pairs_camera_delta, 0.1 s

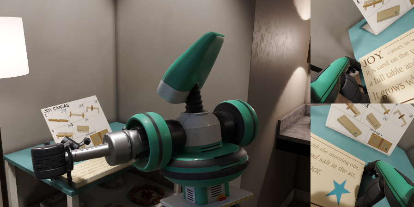R -160 271 1651, -9 98 15, -70 -17 70, 77, tips 9 2 124, 18 95 125, 4 93 125, -12 95 122, -28 94 107. L -402 332 1381, 6 95 32, 80 15 -59, 75, tips 10 -3 124, 18 -93 125, 4 -94 125, -13 -94 122, -27 -95 107. Base. Camera 676, 1 -97 -23

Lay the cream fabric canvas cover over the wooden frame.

R: position x=-2 y=+5 z=-3 rotation rx=-0.1 ry=-0.5 rz=+0.2 grip=-1 thumb thumb_x=+6 thumb_y=+0 thumb_z=+1 index index_x=+3 index_y=-3 index_z=+1 middle middle_x=+0 middle_y=+0 middle_z=+0 ring ring_x=+0 ring_y=+0 ring_z=+0 little little_x=+0 little_y=+1 little_z=+0 | L: position x=+4 y=+3 z=+5 rotation rx=+0.2 ry=+0.6 rz=-0.2 grip=+3 thumb thumb_x=+5 thumb_y=+3 thumb_z=+0 index index_x=+3 index_y=+0 index_z=+0 middle middle_x=+0 middle_y=+0 middle_z=+0 ring ring_x=+0 ring_y=+0 ring_z=+0 little little_x=+0 little_y=-1 little_z=+0
